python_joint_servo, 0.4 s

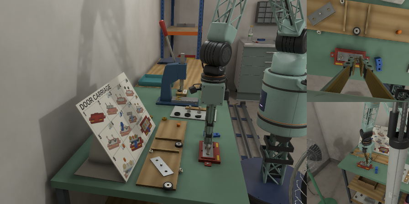R joints -53 45 111 0 24 54, 461 579 850, 0 0 -100, -1 -100 0, 13. Torso joints 145. Base. Camera 505 1465 1338, 19 -91 -36, -98 -20 -1
arm.servo_j([-0.931, 0.787, 1.941, -0.003, 0.415, 0.943])
arm.gripper.move(0.013)
torso.move(0.145)
base.move(0.000, 0.000, 0.000)

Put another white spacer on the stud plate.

arm.servo_j([-0.931, 0.799, 1.941, -0.004, 0.402, 0.943])
arm.gripper.move(0.008)
